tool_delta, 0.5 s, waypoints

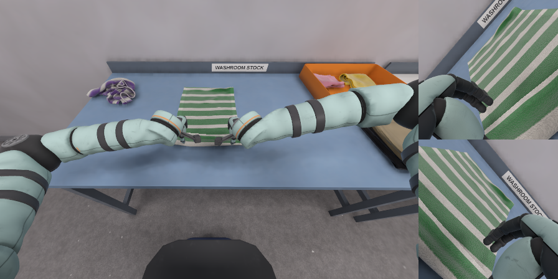R 86 417 339, 0 99 13, -2 -13 99, 54, tips 13 6 104, 18 73 105, 3 73 105. L -98 417 345, 0 99 13, 2 13 -99, 54, tips 13 -6 104, 18 -73 105, 3 -73 105. Base. Head 0 40. Camera 1278, 0 80 60, 100 0 0

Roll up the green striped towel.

R503476533500500499501t500500500i500500500m500500500 L497517532499500499501t500500500i500500500m500500500 B500500500
